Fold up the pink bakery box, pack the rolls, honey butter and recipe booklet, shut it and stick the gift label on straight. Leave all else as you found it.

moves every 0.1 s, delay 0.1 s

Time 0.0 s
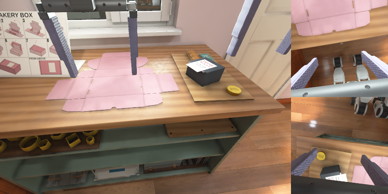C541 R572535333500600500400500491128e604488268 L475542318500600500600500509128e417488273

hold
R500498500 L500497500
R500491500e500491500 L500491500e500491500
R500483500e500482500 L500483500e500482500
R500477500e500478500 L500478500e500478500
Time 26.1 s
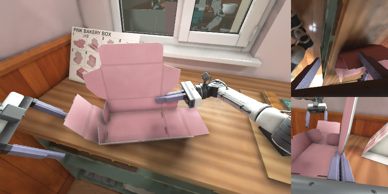C541 R511598357402515491491503600003e592570292 L440591308560577520490483598112e363533229

L530492501513499502500
L531493502511500502511
L530492504509500502510
L528497506508497507500
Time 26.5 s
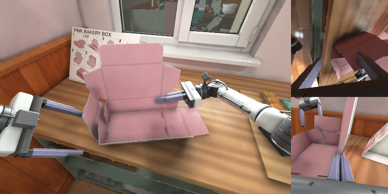C541 R511598357402515491491503600003e592570292 L455587309556574537490462592103e364530233

L526505506507494514500
L523509511509493517500
L515511522512498517500
L509512528510503516500
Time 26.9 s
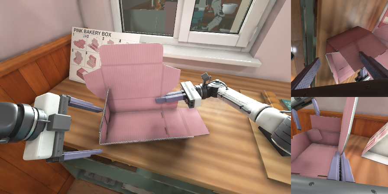C541 R511598357402515491491503600003e592570292 L466589312536578551493448585113e374519255

L506512528503505516500
L505513523494505517500
L504514515486504518500
L502515508484503517514
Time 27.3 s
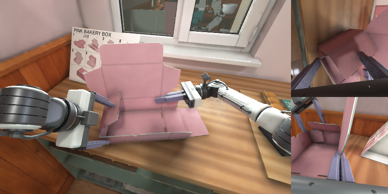C541 R511598358402516492492503600003e593570292 L469594323519586548512449585113e390511272

L500516503489501514500
L496515501495503514508
L488509499496513520500
L482502501498524526475
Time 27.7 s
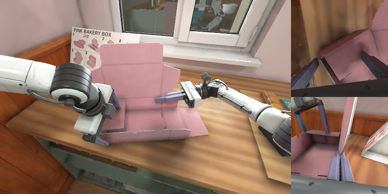C541 R511598358402516492492503600003e593570292 L469599324502593536524465590127e401508279

L480498508506534527500
L483496516513540526462e508486496
L489494522517540525500e507487496
L497493524518537521473e502498499
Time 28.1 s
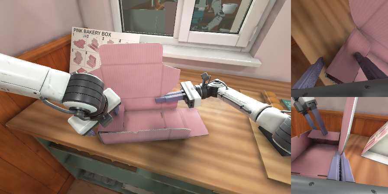C541 R511598358402516491492503600003e593569292 L461597329485584552580479556076e409502279

L504495525518529513500e490513502
L507501523514521509500e494517506
R500508499 L509508522508515512500e513511512
L507515518503509514496e519511515
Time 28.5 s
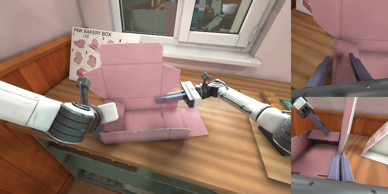C541 R511598358402516492492503600003e593569292 L463596339495566575598490515056e409506282

L502523512500504508500e506522513
L498528509498501501491e499527510
L496527508e500523508
L497523508500500499481e500519506
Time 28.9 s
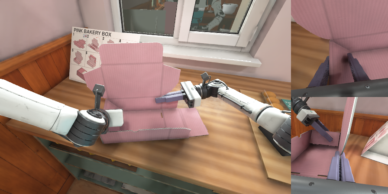C541 R511598358402516492492503600003e593569292 L464604344493565576600501509045e410513285

L494512505501499500500e496513502
L494505504501499500490e491511499
L491503503501499500490e489509497
L490501503500498500490e491506497
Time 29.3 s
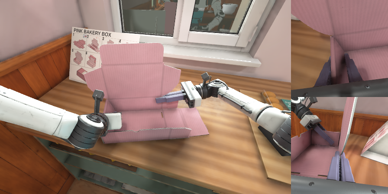C541 R511598358402516492492503600003e593569292 L461608345495564576600499507028e405519285

L491499502500498502490
L493497502500498502490
L495498502500498502490
L496499502500498501490
